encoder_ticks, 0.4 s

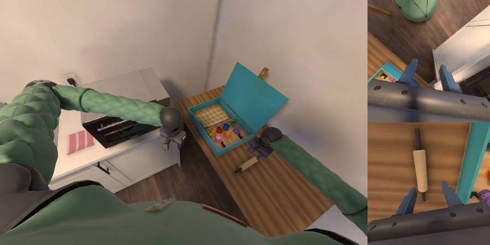R joints 9 53 -34 121 46 -90 84, 541 -334 113, 2 0 -100, 64 77 1, 56. L joints 67 48 -95 140 62 -87 76, 441 120 264, 0 0 -100, 30 95 0, 50. Torso joints 920. Base. Camera 134 12 871, 59 11 -80, 18 -98 0
2148,2652,1656,3420,2575,1018,3003,56,2806,2595,964,3638,2756,1053,2910,50,920,0,0,2048

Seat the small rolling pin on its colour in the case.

2109,2655,1687,3436,2579,1007,3109,56,2806,2595,964,3636,2756,1054,2908,50,920,0,0,2048
